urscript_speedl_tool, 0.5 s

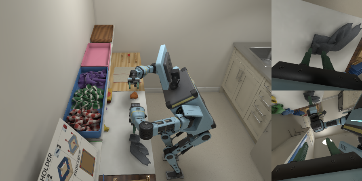R 1 1077 1406, 4 -1 -100, 100 0 4, 60. L 9 1291 1090, -3 92 -38, -9 -38 -92, 33. Base. Camera 1348, 1 62 78, 100 -2 0

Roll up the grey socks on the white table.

speedl(in_tool([0.000, 0.000, 0.000, 0.00, 0.00, 0.00]), a=5) # right
rq_move(116) # right
speedl(in_tool([0.022, 0.056, -0.045, 0.37, 0.10, -0.32]), a=5) # left
rq_move(172) # left
set_base([0.000, 0.000, 0.000])
